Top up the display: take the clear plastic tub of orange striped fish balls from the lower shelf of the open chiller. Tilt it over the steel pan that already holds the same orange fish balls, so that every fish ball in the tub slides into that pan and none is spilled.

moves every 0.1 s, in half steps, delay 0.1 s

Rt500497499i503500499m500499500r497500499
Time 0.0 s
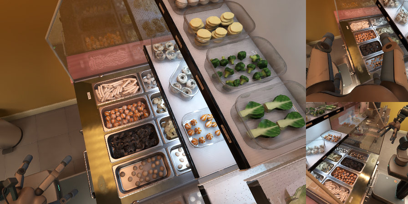C565 R425670256512573567575537446160t500407658i593500658m500593658r407500658e380648166

Rt500482490i511500494m500499499r489500494
Rt500476486m500484505
Rt500477485i508500496m500484505r492500496
Rt500482485m500484504
Rm500484503
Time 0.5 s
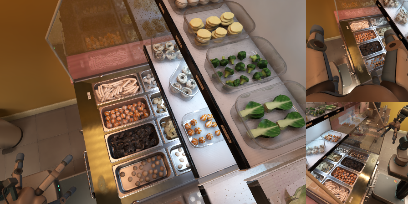C565 R425670256512573567575537446160t500382643i603500652m500581661r397500652e380648166

Rm500484503
Rm500484502
Rm500484501
Rt500495496m500484500
Rm500484500
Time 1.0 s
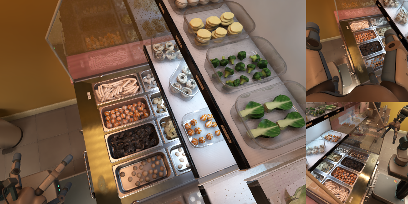C565 R425670256512573567575537446160t500379639i604500652m500559664r396500652e380648166

Rm500484499
Rm500484498
Rm500484498
R503500500m500484497
R507498499499498496500m500485496
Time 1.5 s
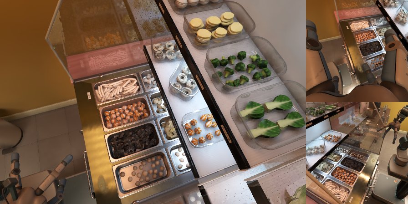C565 R425670256512573567575537446143t500374636i604500652m500536663r396500652e380648166

R517494497496496490500m500485495
R531488495493494482500m500485495
R545484495492492474500m500485494
R555482496490488470500m500486493
R559482498488486467500m500486493
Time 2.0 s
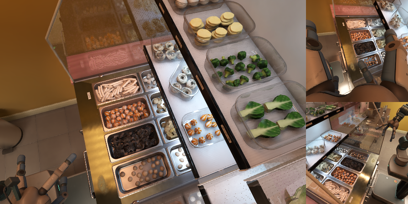C565 R433668255519574564583523449122t500374636i604500652m500514656r396500652e382647167

R564484502488486467500m500487492
R564486508488486467500m500488492
R565488515488486467500m500488493
R569490525485484467500m500492495
R572496533483484469500
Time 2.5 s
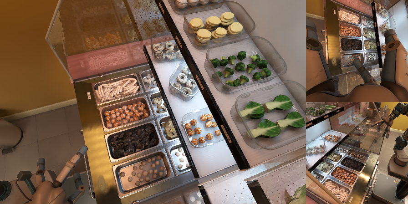C565 R450664257532574560592493460104t500374636i604500652m500496645r396500652e389648170

R575502542485482470500e541510544
R576508552485482470500
R577512556483482472500
R580518564482484473500
R583526567483484474500
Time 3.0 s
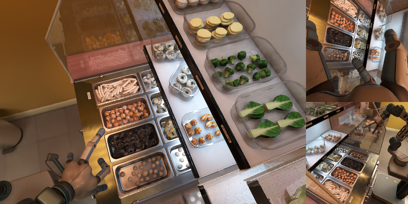C565 R469666271540573556591465480101t500374636i604500652m500493644r396500652e400649183

R583530564485486473500
R584534560485490473500
R584538557485494473500
R586542553483498472500
R587544543485502470500
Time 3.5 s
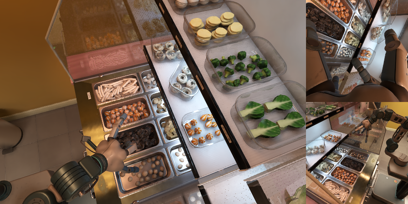C565 R491675287551570550582443496101t500374636i604500652m500493644r396500652e408647203

R590546537485504470500
R592546530483508469500
R592548525482510470500e545494563
R592546522482510470500
R593542521483508472500
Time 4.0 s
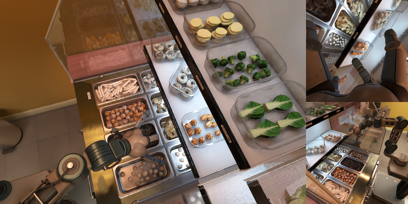C565 R515686295570561537565424503101t500374636i604500652m500493644r396500652e417645220

R590536523487504476500
R587528526490502482500
R589522525493500484500
R586518528493496487500
R578516527493496487500
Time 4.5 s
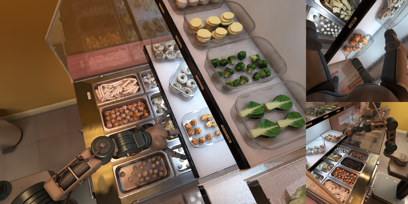C565 R539694302580552529551415511101t500374636i604500652m500493644r396500652e431647236

R568514523494496489500
R551510517497498491500
R532506510500498494500
R514502506500498497500
R504500501
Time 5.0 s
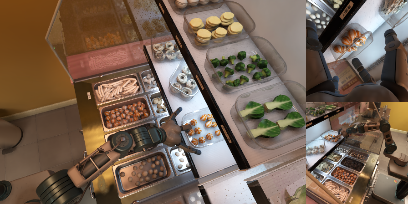C565 R553697306583547529545412516101t500374636i604500652m500493644r396500652e442652245

hold
hold
R500500500
R506504503
R516508504
R525516509500502500500
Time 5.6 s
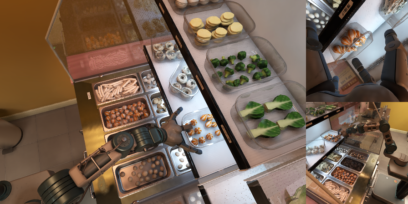C565 R554697307583547530544412516101t500374636i604500652m500493644r396500652e443653246

R532524510
R525530509
R514534506
R504534501
R500534500
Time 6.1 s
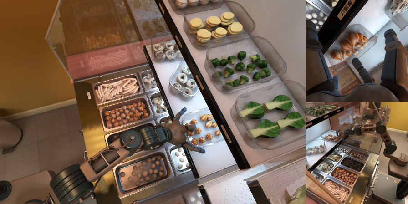C565 R559704309583547529545412515101t500374636i604500652m500493644r396500652e448657250

R496528499
R493526499
R493524499
R494524497
R497516497
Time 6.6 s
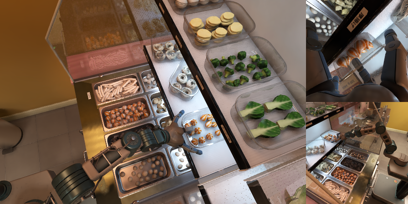C565 R558712309583547529544412515101t500374636i604500652m500493644r396500652e449658250

R497510497
R500504500
R500502500
hold
hold
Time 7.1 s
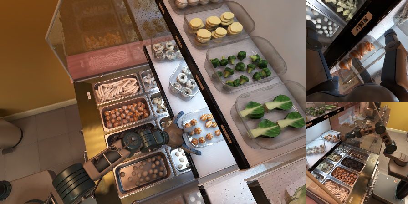C565 R558714308583547529544412515101t500374636i604500652m500493644r396500652e449658250

hold
Ri495500502r505500502
Ri489500505r511500505
Ri485500507r515500507
Ri484500506r516500506
Ri484500505r516500505
Ri484500505r516500505
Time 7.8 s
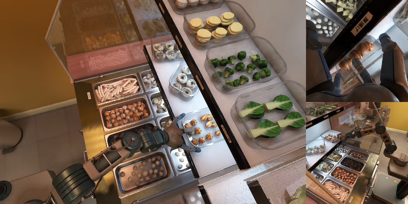C565 R558714308583547529544412515101t500374636i589500659m500493644r411500659e449658250

Ri485500504r516500504
Ri484500504r516500504
Rm500499499
hold
Rm500498498
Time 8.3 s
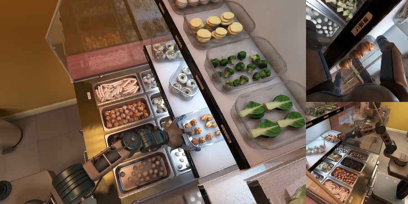C565 R558714308583547529544412515101t500374636i584500661m500493644r415500660e449658250

hold
hold
Rm500491491
Rm500490490
hold
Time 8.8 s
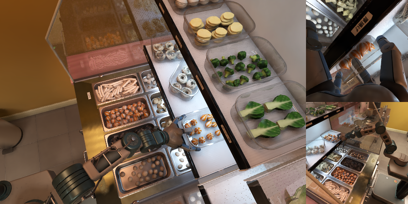C565 R558714308583547529544412515099t500374636i584500661m500492642r415500660e449658250

Ri484500503m500492492r517500504
hold
hold
hold
hold
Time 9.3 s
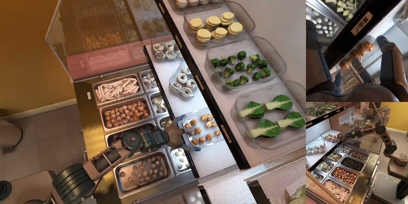C565 R558714308583547529545412515099t500374636i584500661m500491641r415500660e449658250

hold
R500496500
R500490500500500497500
R497482500501500496500
R496474499503500494500
R490468496503500494500
R486466494
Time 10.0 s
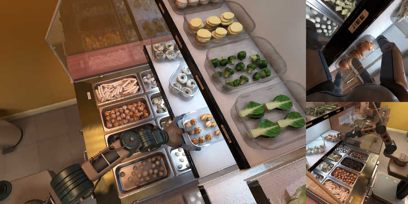C565 R557711308584546529544411515099t500374636i584500661m500492642r415500660e448657250

R479462493500500494500
R476464493
R479472493501500496500
R486482494
R494490497
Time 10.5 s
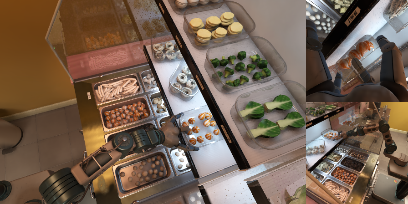C565 R552703306585545529542411515099t500374636i584500661m500492642r415500660e443653246

hold
R500496500501500496500
hold
hold
R486496497501502496500
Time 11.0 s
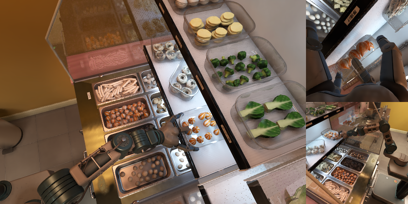C565 R552702306585544529542410515099t500374636i584500661m500492642r415500660e442653246

R469494497
R442490495501504496500
R422490492501506496500
R405490489501508496500
R395488488501508496500
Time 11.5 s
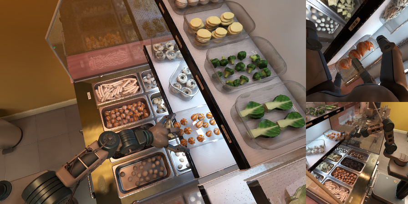C565 R539701305586543527541410513099t500374636i584500661m500492642r415500660e435649244

R391488486500508497500
R391488486500508497500
R391488486500510497500e452490474
R391488486501510496500e458494477
R393490488501510496500
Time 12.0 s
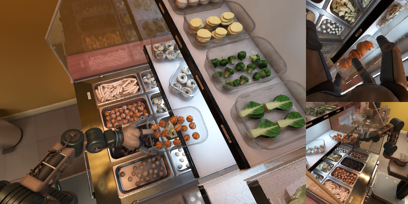C565 R511698301588542521541409510099t500374636i584500661m500492642r415500660e419645236

R395492494503508497500
R401496508503506500500
R414504523507504504500
R425514549511498509500
R434522570515494513500
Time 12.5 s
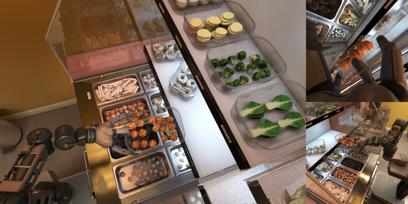C565 R486698302588544519544410504099t500374636i584500661m500492642r415500660e412645233

R441526580520492514500
R444530586521490516500
R446530587521488516500
R446528587520488514500
R446528584520490514500
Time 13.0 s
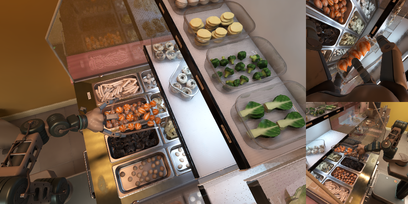C565 R471706324578553534558419493099t500374636i584500661m500492642r415500660e409644242

R446528584521490516500
R446528582522492517500
R444530580522494517500
R440536579521500519500
R439540574522506520500
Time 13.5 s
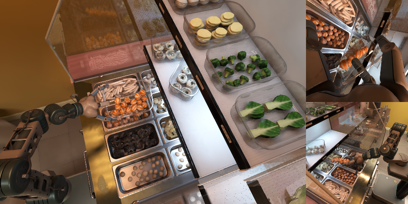C565 R456715347566558548572432483099t500374636i584500661m500492642r415500660e406645254

R439542572524512521500
R440540567525514523500
R440540565524514521500
R446536559524514521500
R460526551524516519500
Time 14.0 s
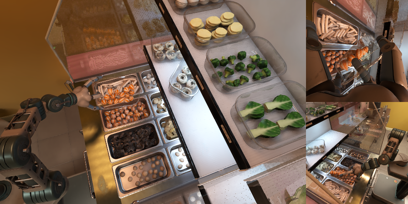C565 R440727365558562553581455462099t500374636i583500661m500492642r415500660e399649271

R474516539525518517500
R487506527524518516500
R494498520523518514500
R504496513523518511500
R507498507523518511500
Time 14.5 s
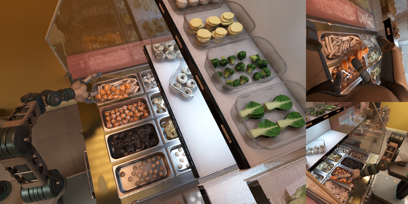C565 R435730374557561556579480442099t500374636i583500661m500492642r414500660e396652280

R508496500523516509500
R511496494523516509500
R514498492521516507500
R514498492518514507500
R511496489517510506500
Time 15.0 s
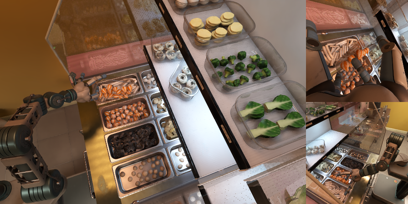C565 R438730374559556558570501428099t500374636i583500661m500491641r414500660e396653281

R511494486514506506500
R513492485513504504500
R511492486511502506500
R509492486511502506500
R510492485510502504500
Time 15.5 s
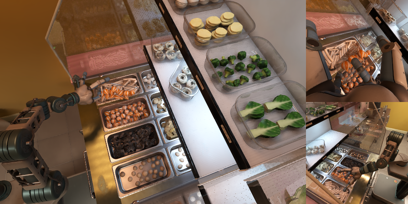C565 R441729371558554561566514426099t500374636i583500661m500491641r414500660e398651277

R510492485510502504500
R509492486508502506500
R510492485508502506500
R511492486511502506500
R511492486511502506500
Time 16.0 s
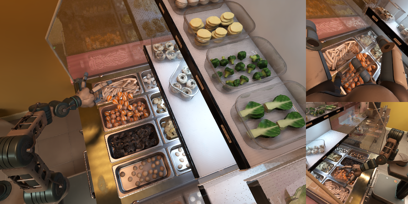C565 R443727367555553565563525426098t500374636i583500661m500491641r414500660e402650272

R510494485510502504500
R509494486510500504500
R510498485508500506500
R510498485508500506500
R509496483508502506500
